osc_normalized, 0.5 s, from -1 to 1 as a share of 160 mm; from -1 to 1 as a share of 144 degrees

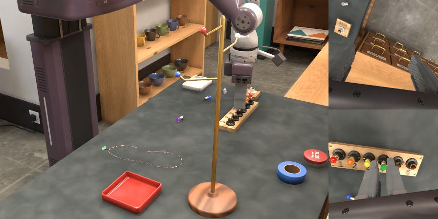R 611 -133 50, 1 0 -100, 32 -95 1, 15. L 528 150 202, 0 -1 -100, -28 96 -1, 94. Camera 945 -1073 526, -46 76 -45, 86 51 -1

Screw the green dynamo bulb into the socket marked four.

[0.000, -0.001, 0.028, 0.000, 0.001, 0.351, 0.67, 0.000, 0.000, 0.000, 0.000, 0.000, 0.000, -1.00]
